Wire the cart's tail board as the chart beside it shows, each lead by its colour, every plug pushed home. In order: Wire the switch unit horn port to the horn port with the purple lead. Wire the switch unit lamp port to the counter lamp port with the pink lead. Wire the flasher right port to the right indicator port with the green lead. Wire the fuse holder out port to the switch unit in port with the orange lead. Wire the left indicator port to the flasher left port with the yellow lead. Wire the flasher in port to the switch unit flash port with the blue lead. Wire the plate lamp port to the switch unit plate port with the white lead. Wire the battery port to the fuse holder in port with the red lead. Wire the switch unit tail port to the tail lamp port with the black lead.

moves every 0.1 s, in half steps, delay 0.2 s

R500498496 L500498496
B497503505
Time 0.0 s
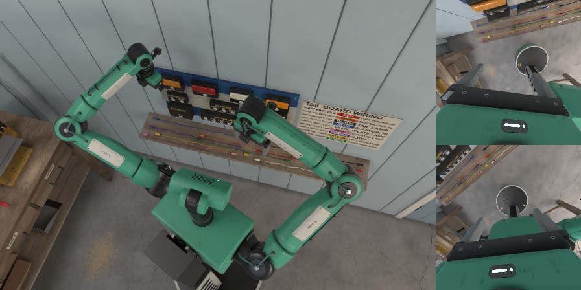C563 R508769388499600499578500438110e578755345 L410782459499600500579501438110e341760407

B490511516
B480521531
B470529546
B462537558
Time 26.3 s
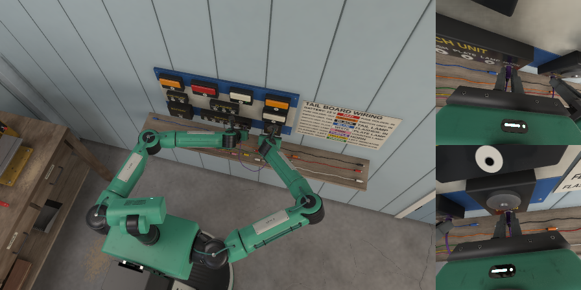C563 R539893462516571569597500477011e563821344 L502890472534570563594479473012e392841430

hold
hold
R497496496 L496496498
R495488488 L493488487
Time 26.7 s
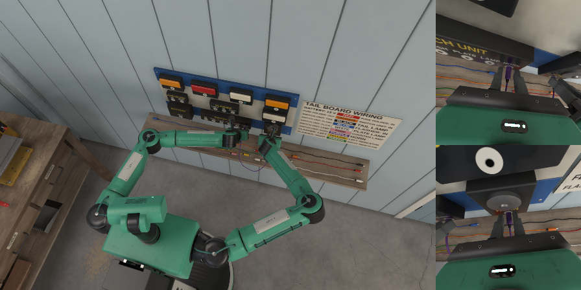C563 R539893462516571569597500477020e563821343 L502890473534570563594479473020e391841431

R490474472 L490474472
R483456448500502500500 L482458449500498500500
R477450424500506500500 L471450428500494500500
R472462401500516500500e517494439 L460460401499484502500
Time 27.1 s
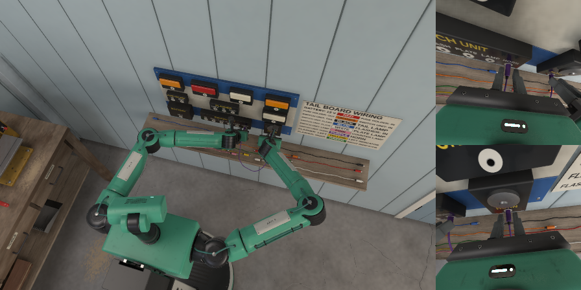C563 R538891459516571569597500477020e564821340 L501888470534570563594479472020e390839431

R468480383500526500497e513498441 L451480385498474504496
R460496381500534500507 L429498391498466504500
R452508395498538499500 L404510417497462505500
R446518432498538499500 L378518464497462505500
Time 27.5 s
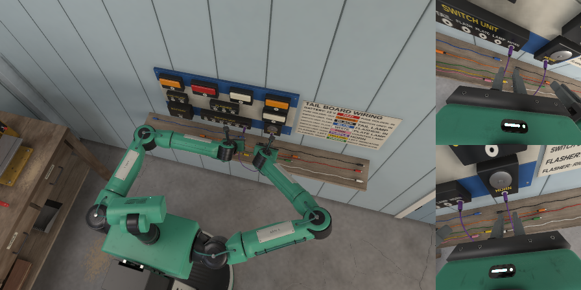C563 R533883439524571567594500467020e568819326 L494880450526570566596480483019e389833431

R443526471498536499500 L365526509497464505500
R444530495497534501500 L360534536497466505500e420498527
R446530498497532501500 L362534542497468505500e418490522
R450528496500530500500e460504596 L365532541499468506500e417486519
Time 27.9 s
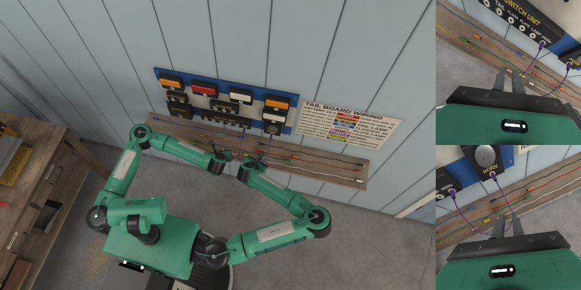C563 R523886423540571558582500443017e566820333 L471884440507572569598483508016e381833434

R450528496500530500500 L366532539497468505500e415480514
R448524499500530500500 L364526542497468505500e410482511
R448530499498530499500 L365532541497470505500
R448528499498530499500 L365530541497468505500
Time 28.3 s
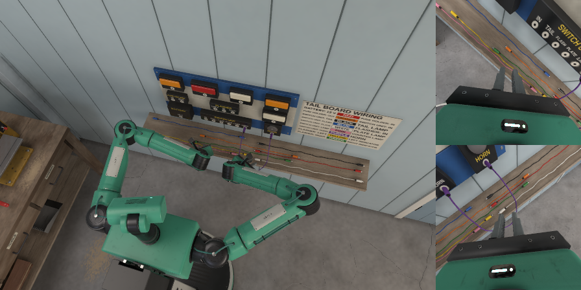C563 R512892423553571547567500425017e558820354 L443891448489573567594486531016e363830438

R448526499498530499500 L367530540498470504500
R449526498500528500500 L371530537498470504500
R447528497500528500500e442516566 L369528536497470505500
R447528497499530502500e427494568 L369528536497470505500
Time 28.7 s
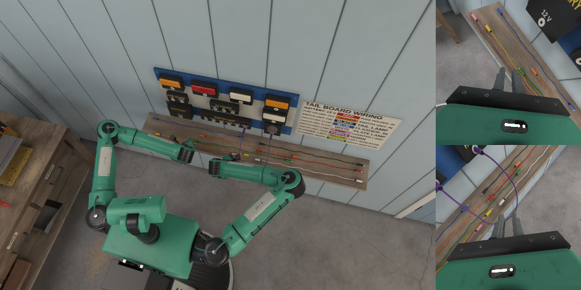C563 R501899423562571533548498412017e546825371 L414898457472574561585490551016e342831438

R446528498498530499500e418480567 L368530538500470504500
R449528498498530499500e421480558 L369532536500470504500
R450526500500530500500e428498550 L373528538498470504500
R455530512500534500500e436514543 L375530542497466505500
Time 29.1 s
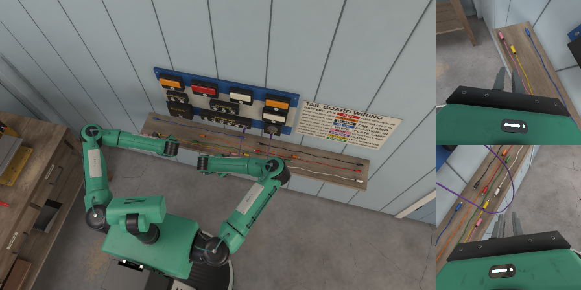C563 R490906423568571518528498404017e531825385 L385905464457574552572493569016e322834434

R465534531500538500500e433518541 L386532548497462505500
R494534567502542501500e444524531 L421534553497460505500
R519532599504542500500e452538526 L458532557499458506500
R536530601504536500500 L489528553499464506500
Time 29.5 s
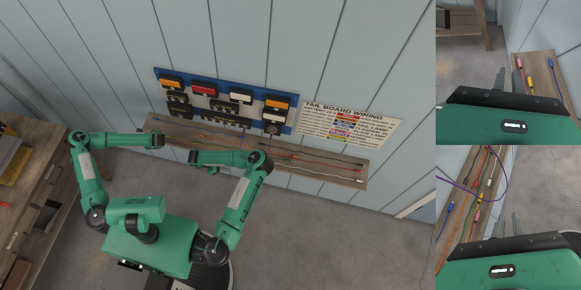C563 R481912426571570500503497400017e515826394 L358912473443573538553497585016e308837429

R539524589502528501500 L505520546500472504500
R535514562502514501500 L510512537499486502500
R528506536 L511506531500496500500
R517502514 L508502515
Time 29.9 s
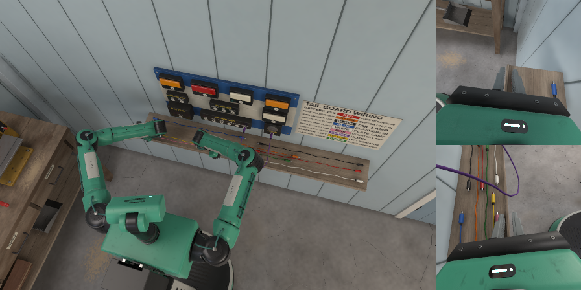C563 R486919446568571481475499403017e506835399 L352919485432571520528500596016e316841432

hold
R503498499
hold
hold
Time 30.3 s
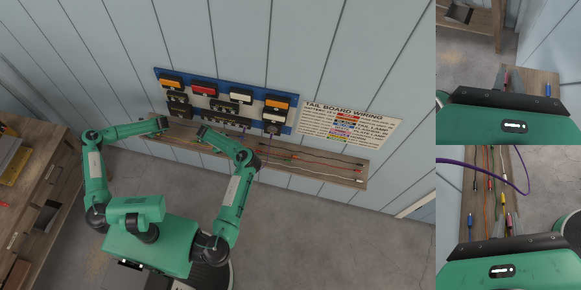C563 R489920452568571481474499404017e505836400 L354920489432571518526500596016e320843434

hold
R502498496 L504496497
R505498496 L506496497
R505498496
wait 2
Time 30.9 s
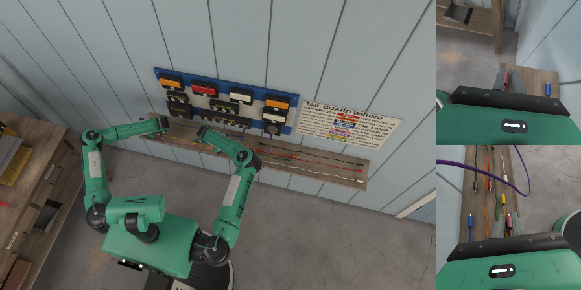C563 R490920451568571481474499403017e505836399 L354920489432571519527500596016e320843434

R496506500501502498500 L507506495
R493516501 L514512491501498503500
R493520501502502501500 L513516493
R497516501 L506516497
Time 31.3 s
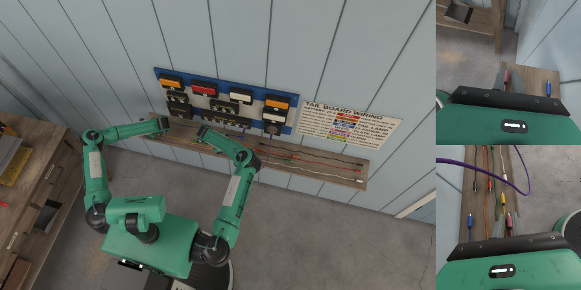C563 R489921452569570481473500404017e505837400 L355921489432571519526500596016e320843434

R499512497 L504510502
R500506496 L505506507
R501508498 L503508506
R501512498 L502512501
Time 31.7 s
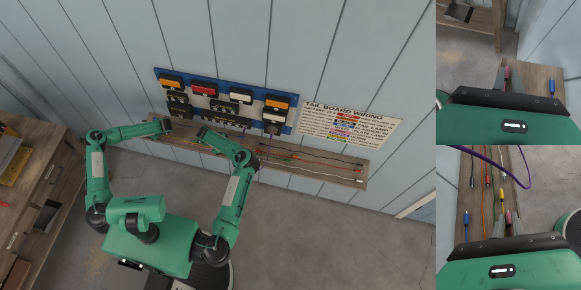C563 R488925452568571481473500404017e503839400 L357924489431570518526500597016e323845434

R501510498 L500514500
hold
R501500498500500500500 L501496498
R501500498500500500483 L501496498501500498484
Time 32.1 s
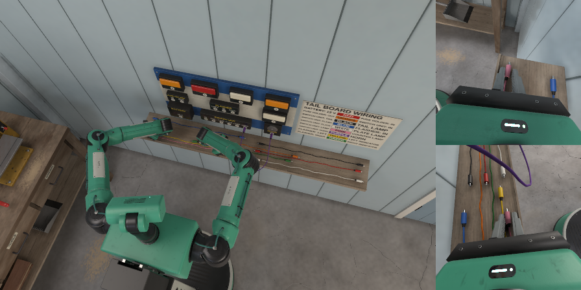C563 R488926452568571481472500404017e503841400 L357927490431570518526500597016e325847435

hold
hold
hold
hold
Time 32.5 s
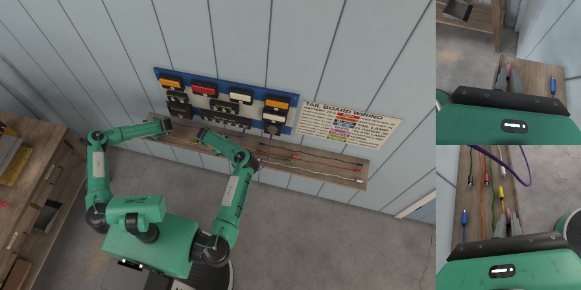C563 R488926452568570481472501404011e502841400 L357926490432571518526500597010e324847435

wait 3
R494486494 L503484490
R487466491500498500500 L507464483
R478436486501490498500 L511438476500510500500
R469414481500480500500 L515416467499522502500
R467398478500464500500 L529402459500538500500
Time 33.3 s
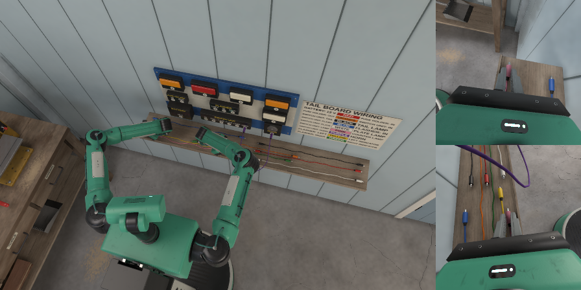C563 R487925452568570481473500404011e503839400 L357925489432571518526500597010e323845434

R469394474500450500500 L547400450500552500500
R470402472500444500500 L572412441499556502500
R476418473498448499500 L596432436499552502500
R501430480498452499500 L619450444499550502500
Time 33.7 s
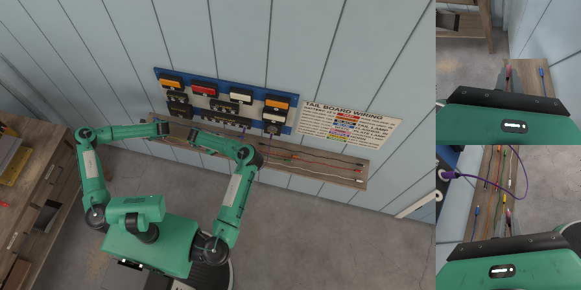C563 R480903447571570500499501400011e507822397 L364904481440571537551499586010e315833432

R534436484498454499500 L632464453499546502500
R559442487500458500500 L641472462500542500500
R575448488500462500500 L641478467500540500500
R579448488500462500500 L639480470500540500500
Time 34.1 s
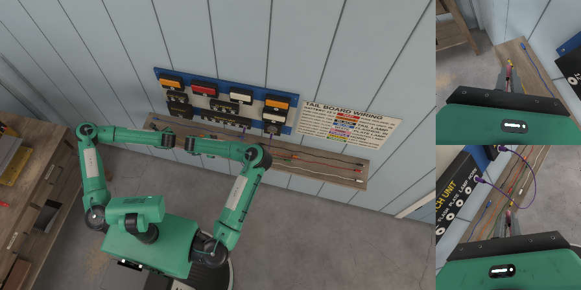C563 R480888443566570526536500407011e517807389 L388893470456570556579500561010e324826435

R579446488500462500500 L640480471500540500500
R577448487500462500500 L641480469500540500500
R577448487499462497500e579484391 L641480469501540498500
R575448488499462497500e572490387 L640480468501540498500
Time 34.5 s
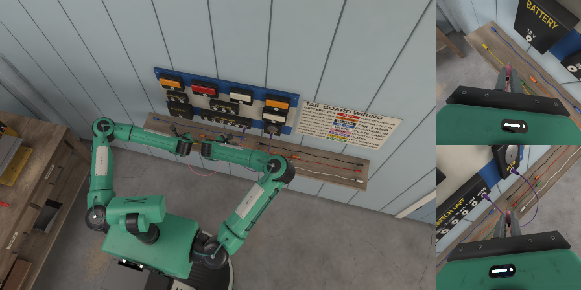C563 R496877441556571544561501421011e536799372 L418888464474570566593501536010e345824438

R575446488500462500500 L638480467498540499500
R576446486500462500500 L641480467498542499500
R576448486500462500500e561540383 L641482467500540500500
R573448491501462498500e553556392 L638482472501540498500
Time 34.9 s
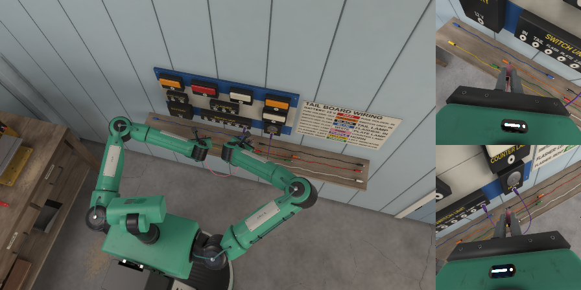C563 R513866439541571558581500442011e554797347 L449884458494571571600501507010e365822437

R571450499501464498500 L632482482499538497500
R558464536500474500500 L599486524498526499500
R540480569500488500500 L559492564500512500500
R522494573499496497500 L529498572
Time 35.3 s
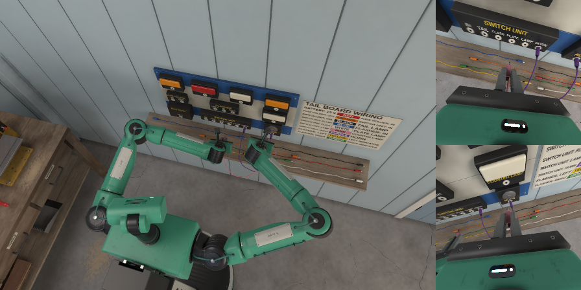C563 R530855438524570567594500466011e565807323 L480881453515571569598501478010e383821432

R511498551 L512500554
R505496521 L503496524501500498500
hold
L496496498
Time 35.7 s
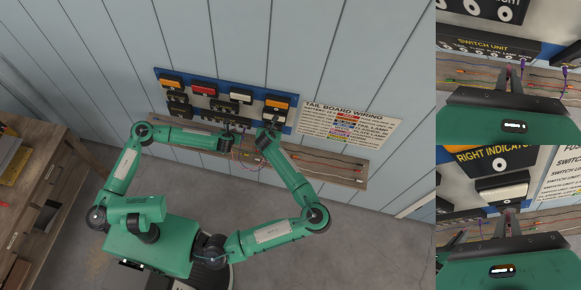C563 R536854452520571568596500472011e564806330 L489880466518571568596501473010e388823431

hold
hold
hold
R496498498 L496498500
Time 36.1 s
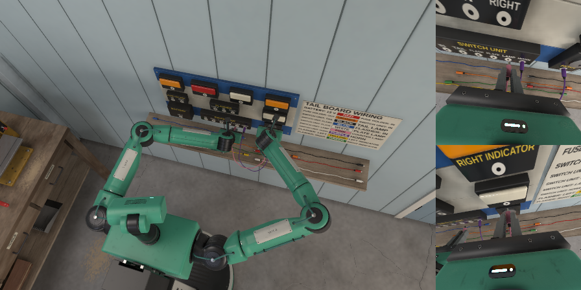C563 R537853452520570568596500472011e564806330 L489880466519571568596501473010e388823431

R494498499 L493498501
R493498501 L492498502
hold
hold
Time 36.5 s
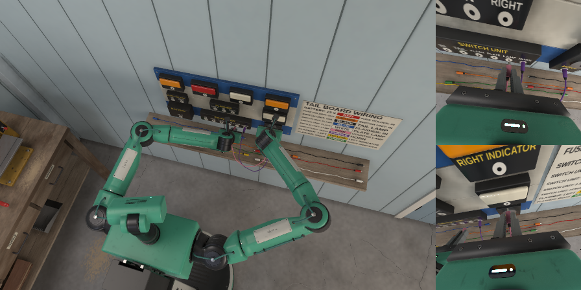C563 R536853452520570568596500472011e563806330 L489880467519571568596501473010e387823431

L499498497
hold
R499506502500498500500 L499508502501502498500
R500520509e498502512 L500522504
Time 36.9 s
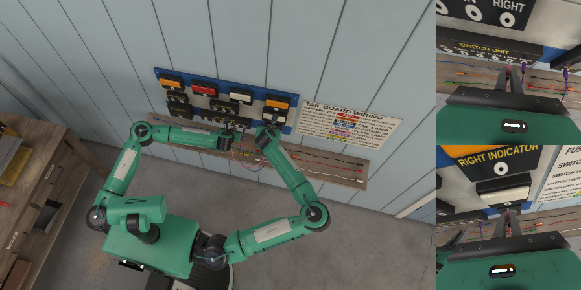C563 R536853452520570568596500472011e563806331 L488880467519571568596501473010e387823431

R500534516500498500500e497506519 L502536508503502499500
R501544519502496501500e498512521 L505544512504504497500
R502534522e497512523 L505536516
R506520523501498498500 L505520521503502499500
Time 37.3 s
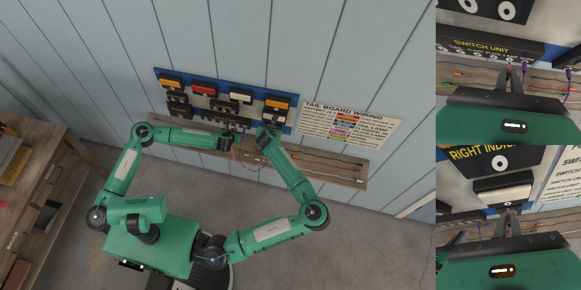C563 R536858454519571568596500473011e563806332 L489885468520570569596500472010e388826431

R503506520 L506508519
R501500514 L504500514
R501496512 L501498510
R501496510 L503498511
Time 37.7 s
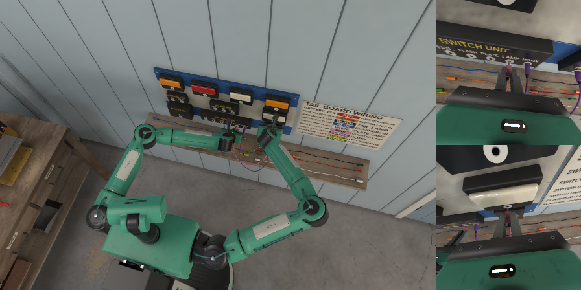C563 R538863459518570569597500475011e562808336 L490891473521569569595500470010e389830431

R501496512 L504498514
R501496514 L505498516
R502496517 L506498519
R502496517 L505498516
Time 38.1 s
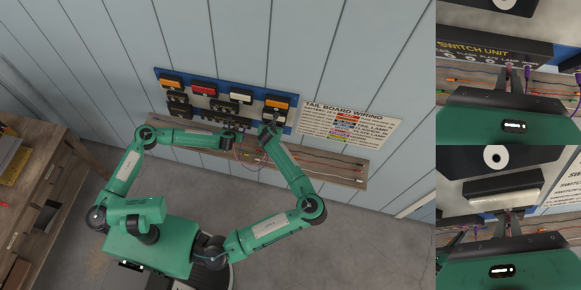C563 R538863461518571568597500474011e561808338 L491891474521569569596501471011e390830431

R501498514 L505498516502502496500
hold
hold
hold
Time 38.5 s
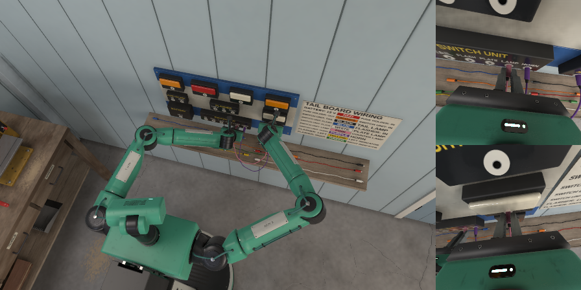C563 R539863462518571568597500474011e561808340 L491890475521570568596501471011e390831431

hold
hold
hold
R500498504 L502498508503502499500
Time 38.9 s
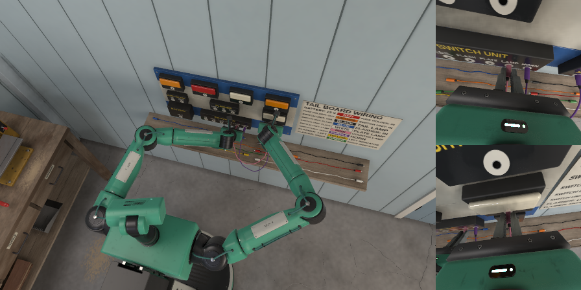C563 R539863462518571568597500474011e561808340 L491890475521570568596500471011e390831431

R498496499500500500500 L500498500501500498514
L500498500501500498509
hold
L496496495
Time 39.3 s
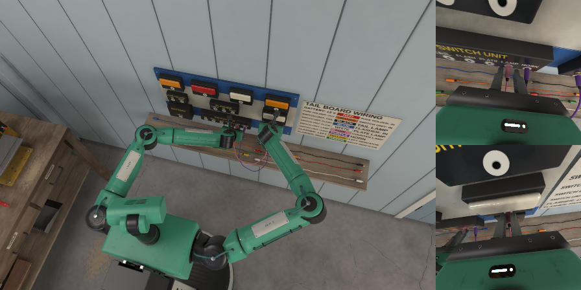C563 R539863462518572568597500474011e561808340 L491891475521570568596500471023e390831431

L496494495
L493486487
R498496499503500499515 L488474471
R498496499503500499509 L481458447497498501500
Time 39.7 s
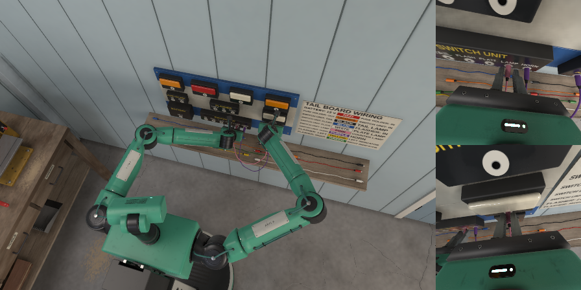C563 R539863462518571568597500474011e561807339 L491890475521570568596500471020e390830431

R496494498 L474450422495496502500
R494484486500500500500 L461462395490492506500
R491472470 L454482375485486508500
R485458451 L451490367481482510500
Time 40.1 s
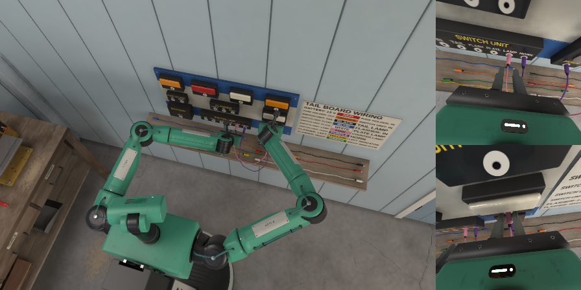C563 R539863462518571568597500474020e561808339 L488883464520571567596500472020e387824432

R479452434500502500500 L449494363479480509500e514498494
R477462424500506500500 L440498366479476509500e517504493
R478480422500510500500 L432506377481470510497e517504493
R480494423498512499500 L419526427491458509507e507488495
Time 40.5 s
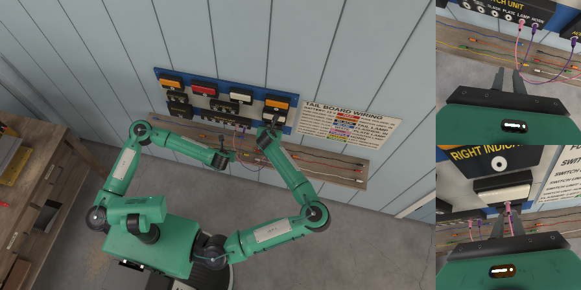C563 R536856453518571568596500474020e563806331 L479880437509580559598502483020e387820431

R478498422498512499500 L406546481501446507500e497474496
R471504423500516500500 L402558531509440505500e488478501
R460514426500520500497 L406560556513440505500e488480501
R436540441497528501507 L408562566514440503500e486496504
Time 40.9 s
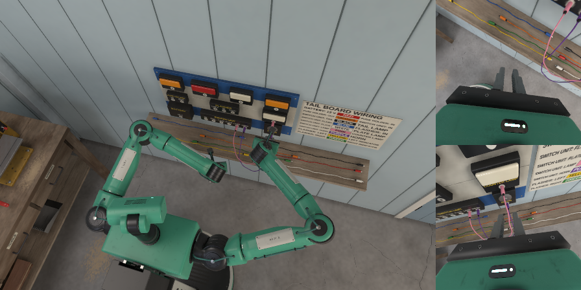C563 R532853434525571566594500465020e566807320 L461887421485583553598507517017e389817430

R415562459496536500500 L409560567516440504500
R402578479496540500500e453458638 L408562566516442504500
R397582492496540500500e432464664 L410562565516442504500
R398584495496540500500e419486672 L422560569515442501500
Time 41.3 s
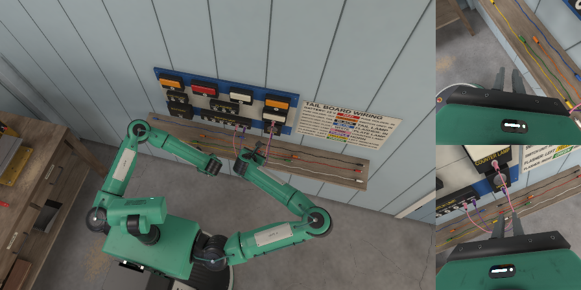C563 R518863423539572558584499445017e564805326 L441900435459577550581506558017e385817431

R401584494497540501500e408512666 L440556574512444502500
R401582494497540501500e401532654 L466548580508448502500
R402582493497538501500e396548639 L490542578504454502500
R412578487499538502500 L499528561500468500500
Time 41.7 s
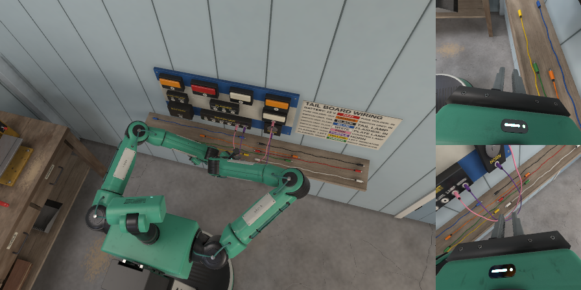C563 R497881422554573542563497423017e547801361 L426914451438571534549501587017e379827434

R425574475500540500500 L503516540501480498500
R455560462503536499500e437546557 L502506517501492498500
R480548453507530499500e452516533 L503500504
R497530460508522498500e474504518
